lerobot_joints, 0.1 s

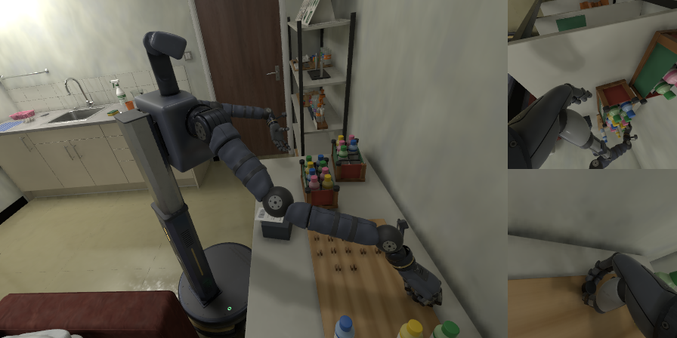R joints -3 53 43 39 24 -46 24, 232 -875 826, 0 0 -100, 16 -99 0, 20, tips 15 29 124, 24 63 125, 6 63 126, -10 40 60, -21 40 55. L joints 68 10 -85 46 -46 67 -89, 575 -94 972, -28 -96 7, 9 5 99, 96, tips 15 12 123, 21 -106 124, 4 -106 125, -13 -107 122, -28 -104 102. Torso joints 772. Base. Camera -310 -907 1572, 51 67 -54, 73 -67 -13
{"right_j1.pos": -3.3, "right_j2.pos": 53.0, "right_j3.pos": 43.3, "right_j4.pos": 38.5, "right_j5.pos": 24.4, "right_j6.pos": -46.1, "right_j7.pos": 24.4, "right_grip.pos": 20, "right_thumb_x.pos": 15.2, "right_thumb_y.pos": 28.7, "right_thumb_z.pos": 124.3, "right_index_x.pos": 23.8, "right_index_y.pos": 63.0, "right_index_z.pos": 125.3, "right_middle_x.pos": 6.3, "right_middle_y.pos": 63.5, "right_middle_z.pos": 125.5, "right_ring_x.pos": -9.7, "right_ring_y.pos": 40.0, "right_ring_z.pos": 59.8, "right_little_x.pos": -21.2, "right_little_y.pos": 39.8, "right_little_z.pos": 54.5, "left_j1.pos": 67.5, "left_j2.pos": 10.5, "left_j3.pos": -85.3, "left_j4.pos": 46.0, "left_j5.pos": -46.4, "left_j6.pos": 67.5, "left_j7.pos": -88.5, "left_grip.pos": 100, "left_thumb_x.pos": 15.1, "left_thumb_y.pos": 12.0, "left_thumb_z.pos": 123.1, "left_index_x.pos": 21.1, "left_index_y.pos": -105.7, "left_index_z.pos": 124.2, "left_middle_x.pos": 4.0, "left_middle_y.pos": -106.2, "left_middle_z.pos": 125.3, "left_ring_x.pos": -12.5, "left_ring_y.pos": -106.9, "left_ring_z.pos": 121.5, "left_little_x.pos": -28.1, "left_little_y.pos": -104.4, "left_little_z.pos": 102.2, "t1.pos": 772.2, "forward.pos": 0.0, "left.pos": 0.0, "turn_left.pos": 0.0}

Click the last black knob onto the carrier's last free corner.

{"right_j1.pos": -4.3, "right_j2.pos": 52.7, "right_j3.pos": 43.8, "right_j4.pos": 41.1, "right_j5.pos": 24.4, "right_j6.pos": -47.6, "right_j7.pos": 25.0, "right_grip.pos": 5, "right_thumb_x.pos": 16.6, "right_thumb_y.pos": 43.5, "right_thumb_z.pos": 120.5, "right_index_x.pos": 22.7, "right_index_y.pos": 56.0, "right_index_z.pos": 123.2, "right_middle_x.pos": 6.0, "right_middle_y.pos": 55.6, "right_middle_z.pos": 122.5, "right_ring_x.pos": -9.7, "right_ring_y.pos": 40.5, "right_ring_z.pos": 58.0, "right_little_x.pos": -20.8, "right_little_y.pos": 39.6, "right_little_z.pos": 53.2, "left_j1.pos": 67.5, "left_j2.pos": 10.5, "left_j3.pos": -85.2, "left_j4.pos": 46.0, "left_j5.pos": -46.4, "left_j6.pos": 67.5, "left_j7.pos": -88.5, "left_grip.pos": 100, "left_thumb_x.pos": 15.1, "left_thumb_y.pos": 12.0, "left_thumb_z.pos": 123.1, "left_index_x.pos": 21.1, "left_index_y.pos": -105.7, "left_index_z.pos": 124.2, "left_middle_x.pos": 4.0, "left_middle_y.pos": -106.2, "left_middle_z.pos": 125.3, "left_ring_x.pos": -12.5, "left_ring_y.pos": -106.9, "left_ring_z.pos": 121.5, "left_little_x.pos": -28.1, "left_little_y.pos": -104.4, "left_little_z.pos": 102.2, "t1.pos": 772.2, "forward.pos": 0.0, "left.pos": 0.0, "turn_left.pos": 0.0}
